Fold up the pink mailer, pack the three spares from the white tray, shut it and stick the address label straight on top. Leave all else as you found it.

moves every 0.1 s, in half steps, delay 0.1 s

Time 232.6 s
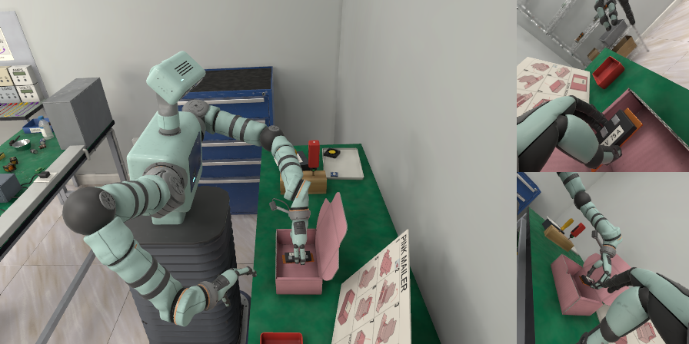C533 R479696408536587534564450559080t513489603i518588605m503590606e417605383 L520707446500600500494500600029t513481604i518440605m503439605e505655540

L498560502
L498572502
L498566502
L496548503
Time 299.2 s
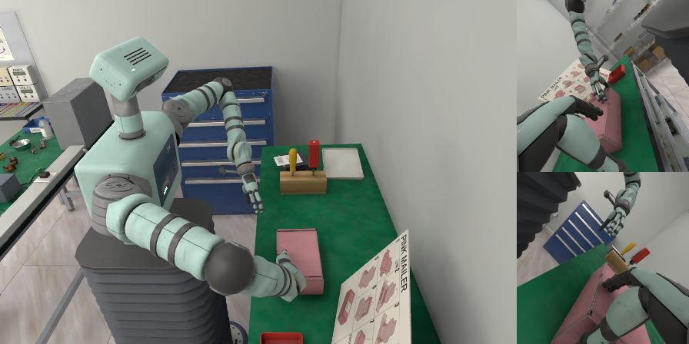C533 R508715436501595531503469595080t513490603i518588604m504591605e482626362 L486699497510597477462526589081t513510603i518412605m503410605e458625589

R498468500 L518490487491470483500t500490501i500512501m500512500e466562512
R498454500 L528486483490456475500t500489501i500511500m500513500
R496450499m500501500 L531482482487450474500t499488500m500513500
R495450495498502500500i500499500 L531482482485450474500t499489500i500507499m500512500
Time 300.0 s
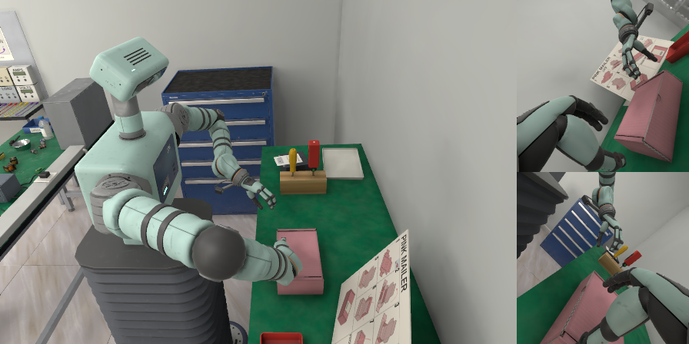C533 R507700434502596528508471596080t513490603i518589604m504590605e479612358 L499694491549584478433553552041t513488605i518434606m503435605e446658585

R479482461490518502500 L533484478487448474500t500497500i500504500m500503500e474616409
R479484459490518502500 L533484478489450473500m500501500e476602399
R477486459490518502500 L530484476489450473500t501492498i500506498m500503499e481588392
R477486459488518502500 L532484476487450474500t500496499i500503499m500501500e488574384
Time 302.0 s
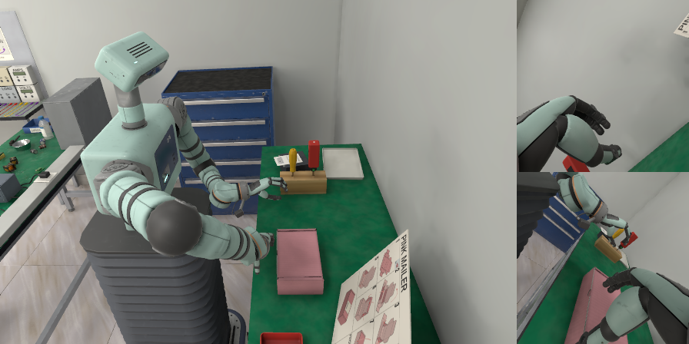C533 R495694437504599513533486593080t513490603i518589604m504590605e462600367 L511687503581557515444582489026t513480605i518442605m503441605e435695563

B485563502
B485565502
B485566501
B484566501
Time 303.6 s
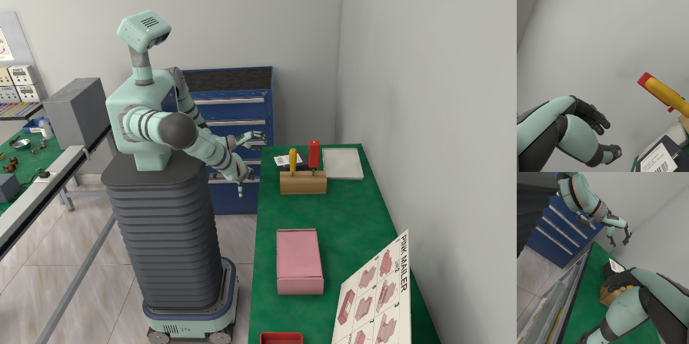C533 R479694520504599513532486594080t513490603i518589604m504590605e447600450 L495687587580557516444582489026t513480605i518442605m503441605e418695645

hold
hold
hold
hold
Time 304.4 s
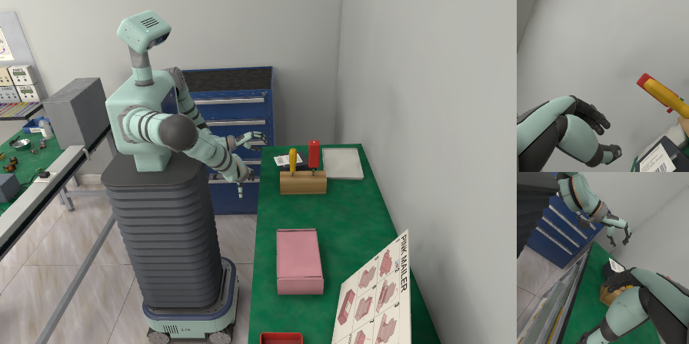C533 R480694520504599513532486594080t513490603i518589604m504590605e447600450 L495687586580557516444582489026t513480605i518442605m503441605e418695645

L534594521e508496509
L534588521e515496504
L535560516e518496499
L533528513e520494497
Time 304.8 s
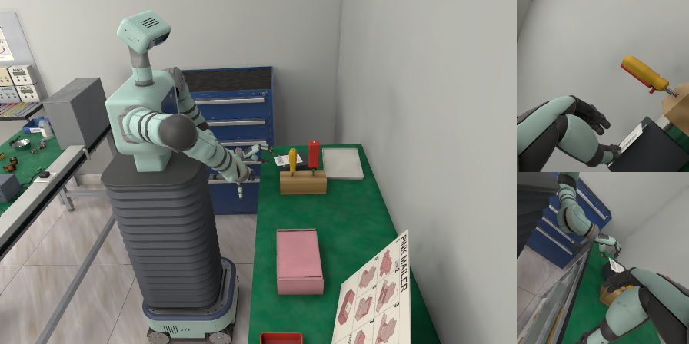C533 R480694520504599513532486594080t513490603i518589604m504590605e447600449 L502707590581557516444582489026t513480605i518442605m503441605e419695647

L528508509e520494499
L523502506
L513498504
hold
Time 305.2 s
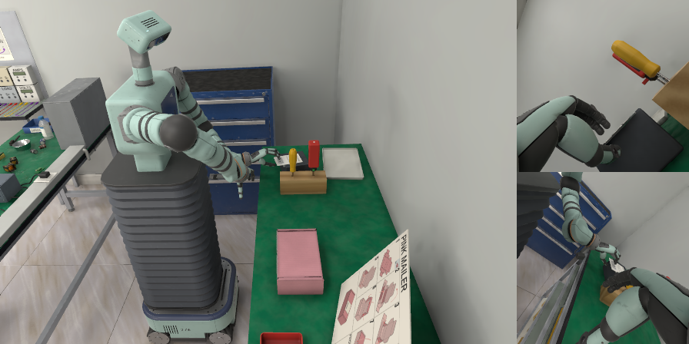C533 R480694520504599513532486594080t513490603i518589604m504590605e447600449 L509711592580557516444582489026t513480605i518442605m503441605e423694646

L498496502
Lt500496500i500502500m500502500
Lt500494500i500504500m500505500
Lt500494500
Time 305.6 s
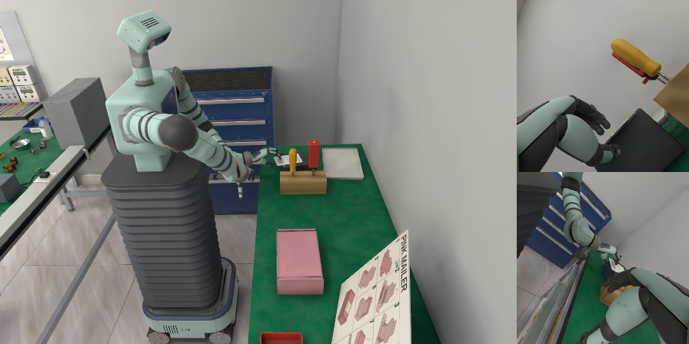C533 R479694520504599513532486594080t513490603i518589604m504590605e447600449 L510711592580557516444582489021t513477605i518443605m503443605e424694646

Lt500495500i500504500m500505500
Lt500495500i500504500m500505500
Lt500495500i500504500m500505500
Lt500495500i500504500m500505500
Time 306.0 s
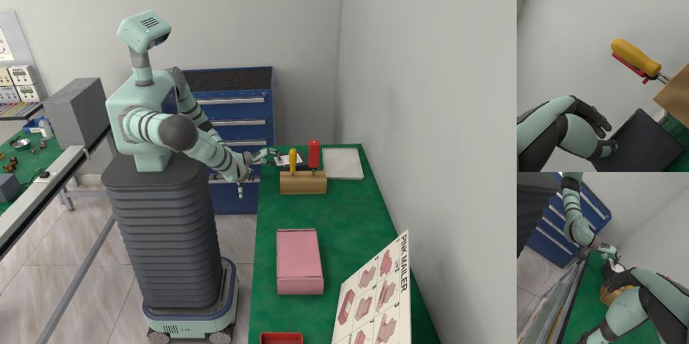C533 R480694520504599513532486594080t513490603i518589604m504590605e447600449 L510711592580557516444582489011t513472605i518448605m503449605e424694646

Lt500495500i500504500m500505500
Lt500495500i500504500m500505500
Lt500495500i500505500m500505500
Lt500499499i500505500m500500499
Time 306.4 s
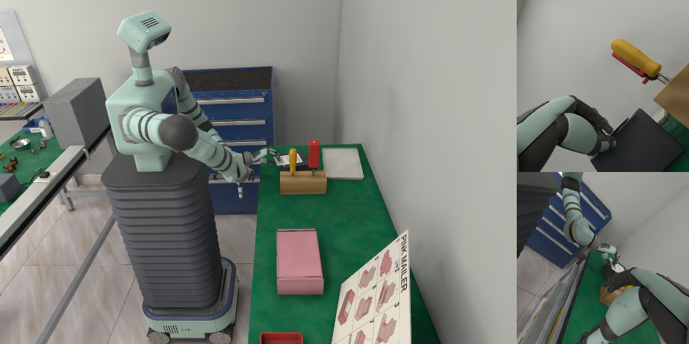C533 R479694520504599513532486594080t513490603i518589604m504590605e447600449 L510711592580557516444582489003t513468605i518452605m503453606e424694646

Li500505500m500500499
Lt500492497i500503498m500504498
Lt501486496i499505497m500506498
Lt501482494i499508496m501506498
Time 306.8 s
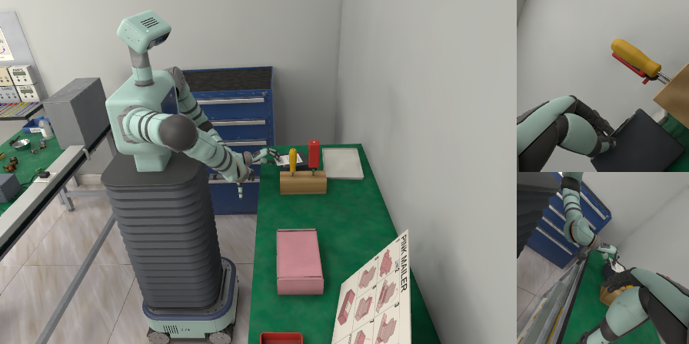C533 R480694520504599513532486594080t513490603i518589604m504590605e447600449 L510711592580557516444582489001t513467605i518454606m503453605e424694646

Lm501507497
Lt501487495m501508496
Li499510496m500509496
hold
hold
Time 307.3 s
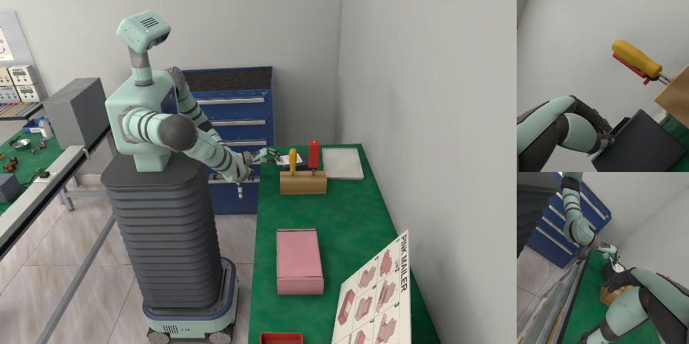C533 R479694520504599513532486594080t513490603i518589604m504590605e447600450 L510710592581557516444582489000t513464604i517454605m503453606e424694646

L496498501
L490494500
L486488498
L479480497
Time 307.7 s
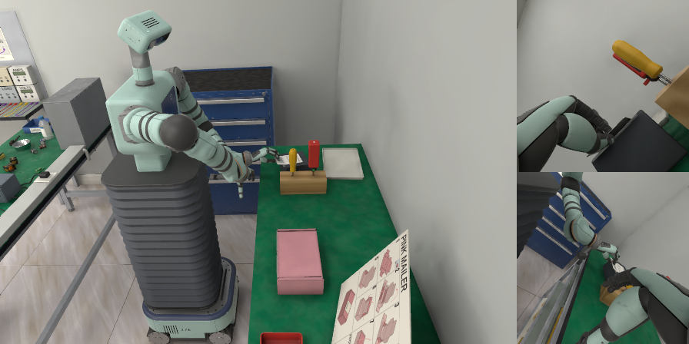C533 R480694520504599513532486594080t513490603i518589604m504590605e447600449 L510710592580557516444582489000t512463604i517454605m503453606e424694646

L475472496
L475468496
L479466496
L479464497
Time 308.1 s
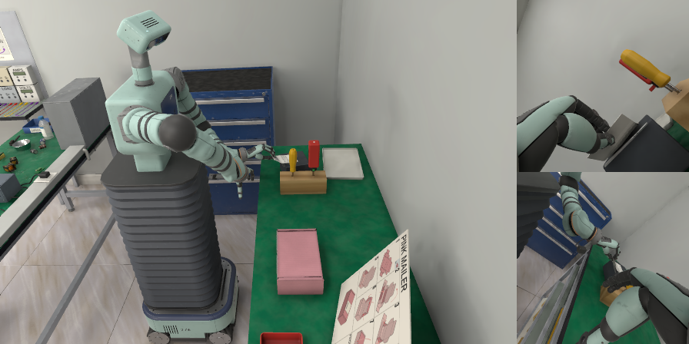C533 R479694520504599513532486594080t513490603i518589604m504590605e447600449 L504703591580557516444582489000t513463604i517455605m503456605e420694647

L475460496e495500505
L468454493
L464444494
L462436494
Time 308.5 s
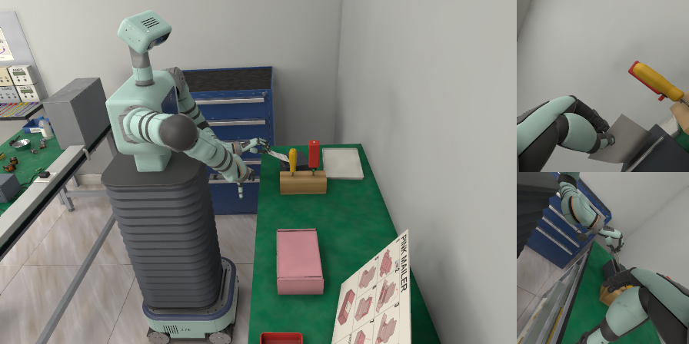C533 R480694520504599513532486594080t513490603i518589604m504590605e447600449 L498694589580558516443582489000t513463604i517455605m503456605e418695648

L464432494e497502492
L466434494e500502490
L479458497
L494484501
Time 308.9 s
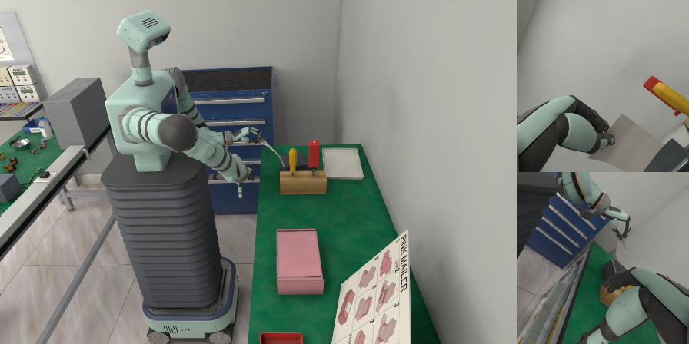C533 R479694520504599513532486594080t513490603i518589604m504590605e447600449 L492682588580558516443582489000t513463604i517455605m503456605e417695647

hold
hold
hold
hold
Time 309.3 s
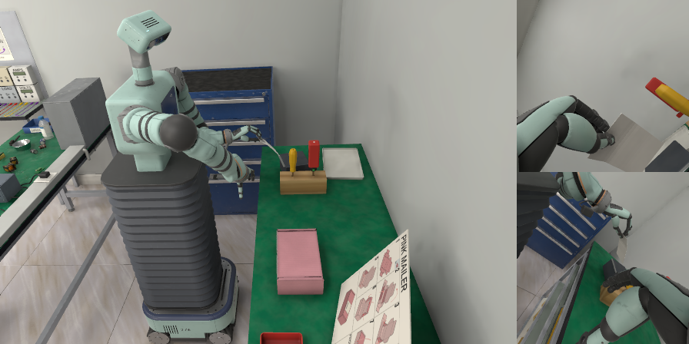C533 R480694520504599513532486594080t513490603i518589604m504590605e447600449 L492681588580557516444582489000t513463604i517455605m503456605e417695646

L496498503t501489496m501505497
hold
hold
hold
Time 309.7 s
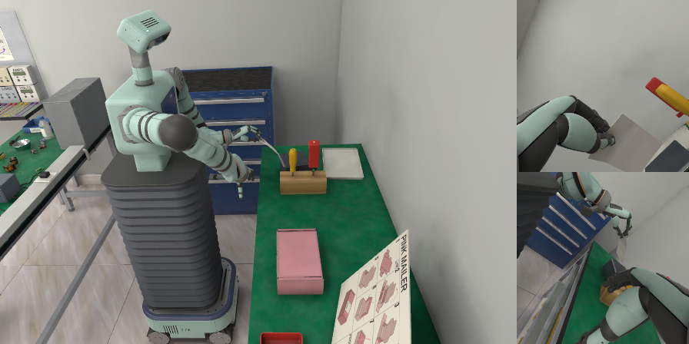C533 R480694520504599513532486594080t513490603i518589604m504590605e447600449 L492681588580557516444582489000t513464604i517455605m504456604e417695646

B500496500
B501488500
B502480500
B502472499
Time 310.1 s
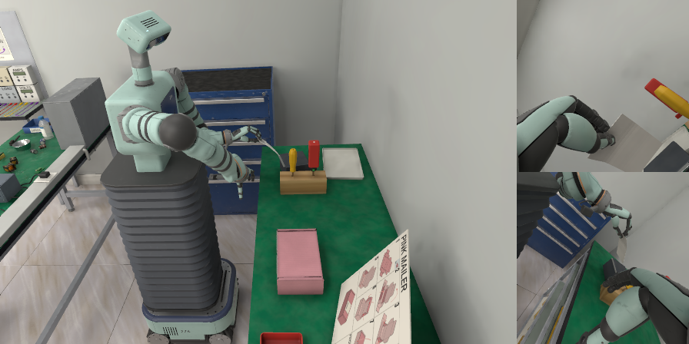C533 R480694518504599513532487594080t513490603i518589604m504590605e447600447 L492681586580557516444582488000t513464604i517455605m504456604e417695644

B503463499
B504456499
B504450499
B504445499
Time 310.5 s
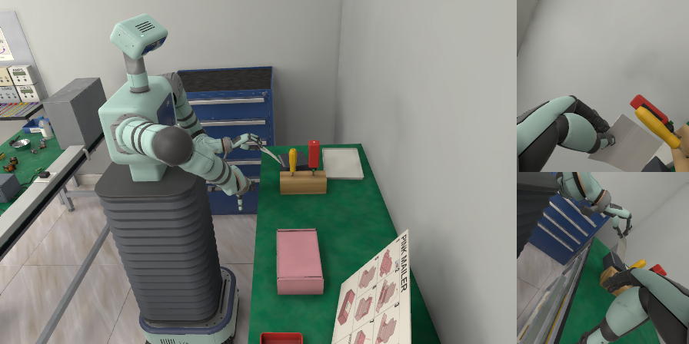C533 R480694496504599513533486594080t513490603i518589604m504590605e448600426 L493681565580557516444582489000t513464604i517455605m504456604e419695623

B505440499
B506436499
B506433499
B505432499
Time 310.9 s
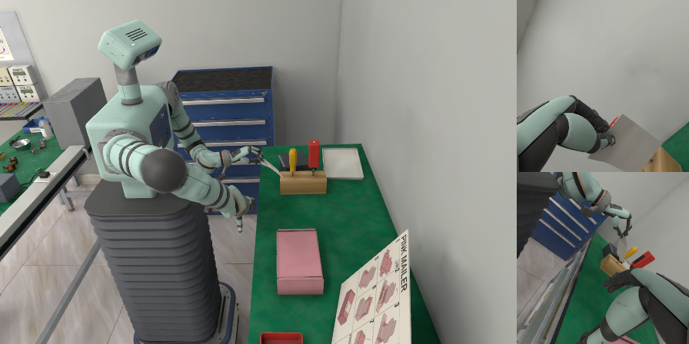C533 R482694468504599513533486593080t513490603i518589604m504590605e449600398 L494681537580557516444582489000t513464604i517455605m504456604e420695595

B505431498
B506431498
B506432499
B505435499
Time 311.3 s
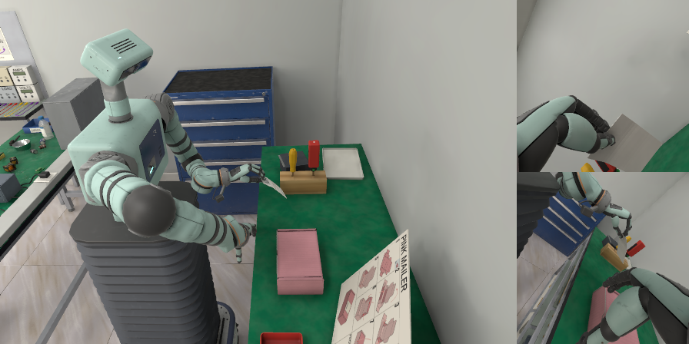C533 R482694441504599513533486593080t513490603i518589604m504590605e449600374 L495681509581557515444582489000t513464604i517455605m504456604e421695572

B505438499
B505443499
B504448499
B504454499
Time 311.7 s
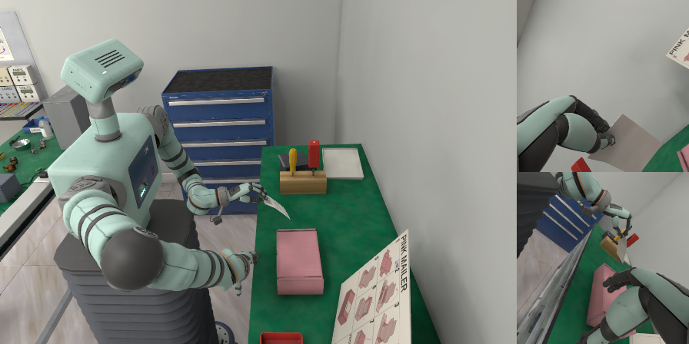C533 R483694411504599514534486593080t513490603i518589604m504590605e450600341 L496681479580557515444582490000t513464604i517455605m504456604e423695539

B503461499
B503468499
B502477500
B501485500
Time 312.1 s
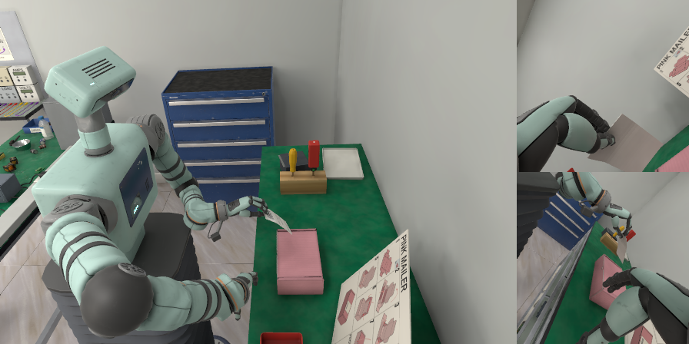C533 R484694397504599514534486593080t513490603i518589604m504590605e450600329 L497681465581557515444582490000t513464604i517455605m504456604e423695526

B500493500
hold
hold
hold
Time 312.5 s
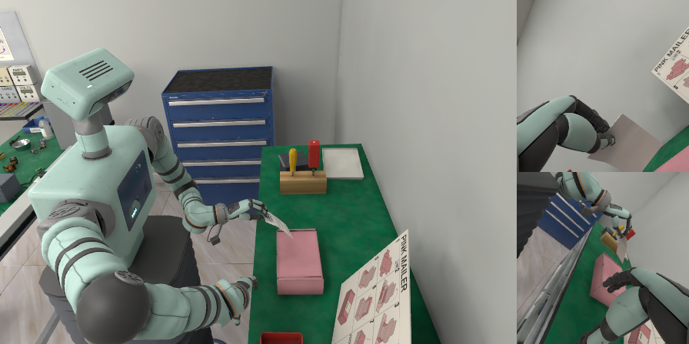C533 R483694395504599513534486593080t513490603i518589604m504590605e450600325 L497681463581557515444582490000t513464604i517455605m504456604e423695523

hold
hold
hold
hold
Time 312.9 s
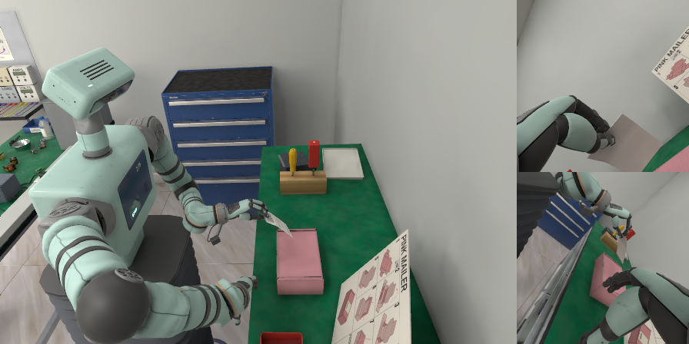C533 R484694395504599513534486593080t513490603i518589604m504590605e450600325 L497681463581557515444582490000t513464604i517455605m504456604e423695522

hold
R537500526494498501500 L525506490502508500500
R578504550488494502500 L552512473502516500500
R595506559485494505500 L564516469502520502500
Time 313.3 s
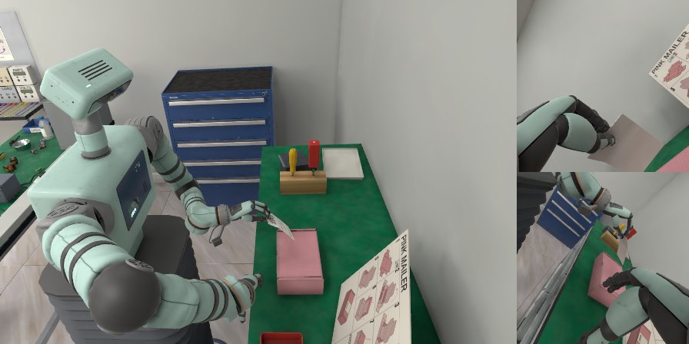C533 R489694398503599511533489594080t513490603i518589604m504590605e454599328 L500682460581557512444582493000t513464604i517455605m504456604e425695522

R595504559485494505500 L564516471504522501500e560476508
R593504557484494503500 L560514469504522499500e561472510
R589504558484494501500 L551510469502520500500e554474505
R589502556486494500500e535520622 L529504481e533482502
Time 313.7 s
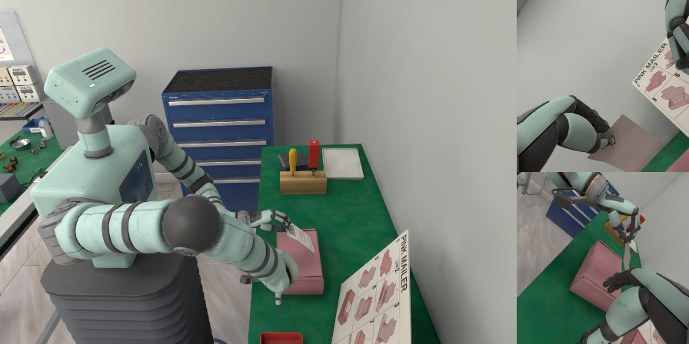C533 R511697410499600499528501596080t513490603i518589604m504590605e471594357 L515686453582557502443582504000t513464604i517455605m504456604e437690523

R582502553488494500500e527538597 Le513492502
R551500534492496499500e513530553 L500496498500502500500
R516498511
hold
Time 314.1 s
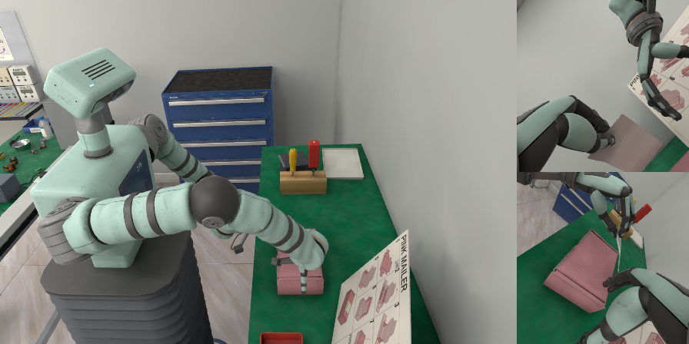C533 R525698418497600491524509597080t513490603i518589604m504590605e477599377 L517687451582557499443582506000t513464604i517455605m504456604e442688523

hold
hold
hold
L498512500
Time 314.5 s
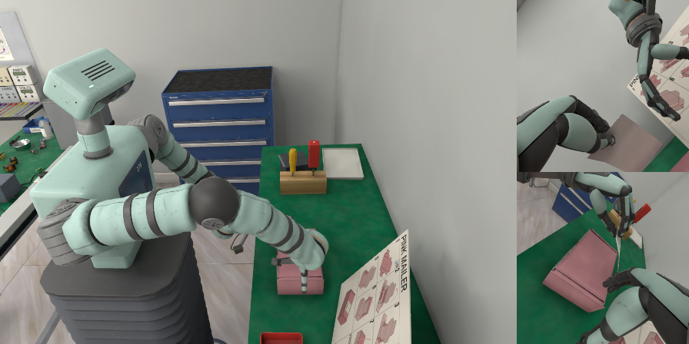C533 R525698418498600492524509597080t513490603i518589604m504590605e477599377 L517687451582557499443582506000t513464604i517455605m504456604e442688523

L498526498498502500500
L498528498
L496522499t500489496m500504498
L492520499
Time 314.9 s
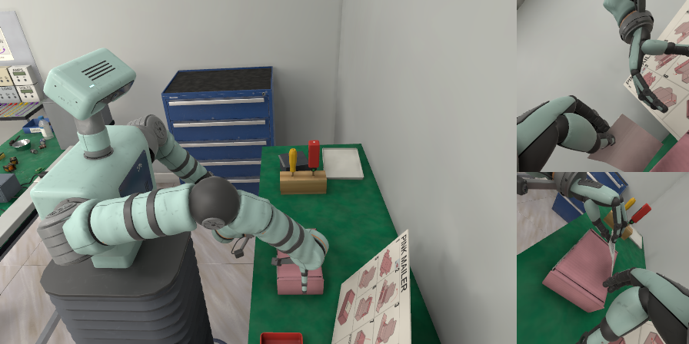C533 R525698418498600492524509597080t513490603i518589604m504590605e477599377 L517692451582557498443582505000t513464604i517455605m504456604e440689523

L486520500
L482520501
R499498504 L482520499
R503502528500496500500 L484522499
